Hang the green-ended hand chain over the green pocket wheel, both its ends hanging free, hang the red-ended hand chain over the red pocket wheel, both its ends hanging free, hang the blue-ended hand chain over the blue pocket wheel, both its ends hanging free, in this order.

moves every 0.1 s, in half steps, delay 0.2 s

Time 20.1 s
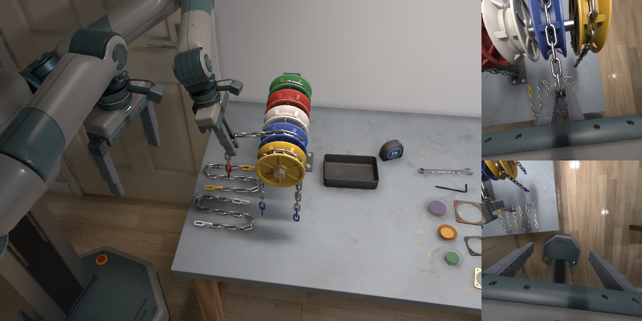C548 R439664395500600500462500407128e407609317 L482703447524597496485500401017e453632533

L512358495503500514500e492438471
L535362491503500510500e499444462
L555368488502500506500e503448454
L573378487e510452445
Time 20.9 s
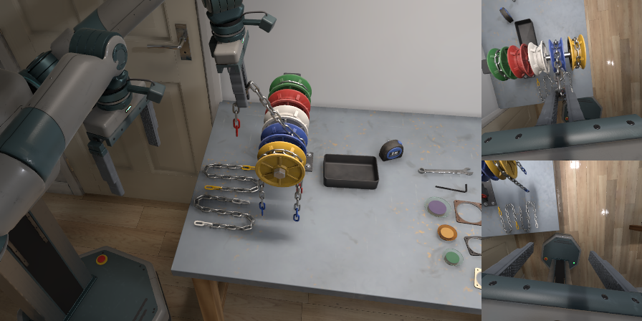C548 R439664395500600500462500407128e407609317 L496663444511599498485499401017e453615520

L620452481e533486408
L614466480e533494410
L605480484e533500412
L593490495e530506426
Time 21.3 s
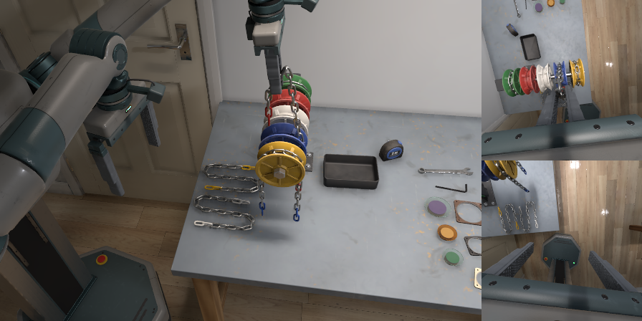C548 R439664395500600500462500407128e407609317 L516654441510599497485499401017e458612506

L581498514e522510447
L568502535
L556502552
L541502563
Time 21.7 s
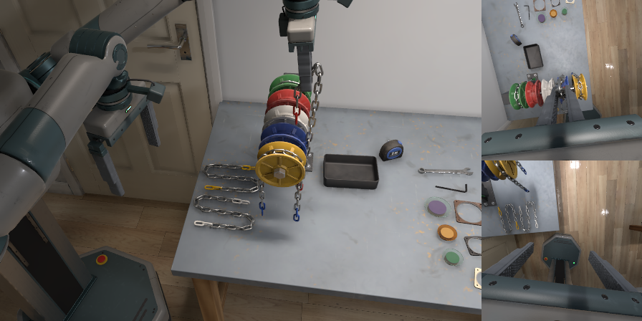C548 R439664395500600500462500407128e407609317 L530653442511599498485499401017e461613497

L527500568
L515498569
L511496571
L509494571
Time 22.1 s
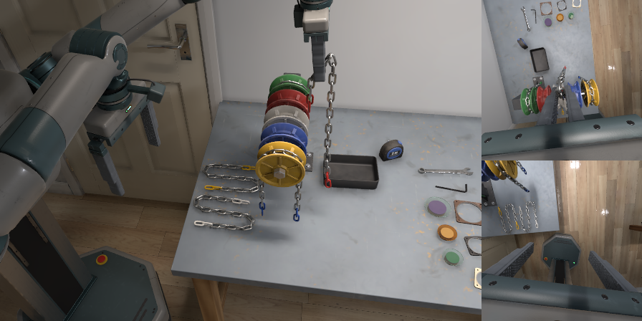C548 R439664395500600500462500407128e407609317 L536654453512599498485499401017e461615501

L507496571
L505496567
L505496563502500500500
L504496548
